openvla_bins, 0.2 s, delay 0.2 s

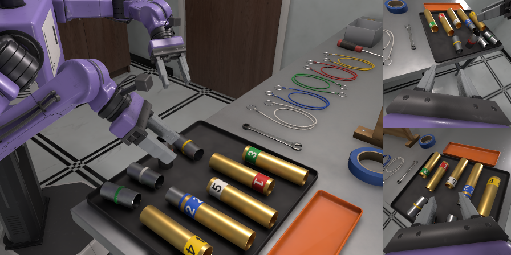R -45 38 718, 73 59 35, -6 56 -82, 55. L -42 -129 975, 29 93 -21, -93 21 -31, 52. Camera 553, 0 -83 -56

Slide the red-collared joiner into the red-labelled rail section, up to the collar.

121 127 138 128 105 109 156 128 128 128 128 128 128 140
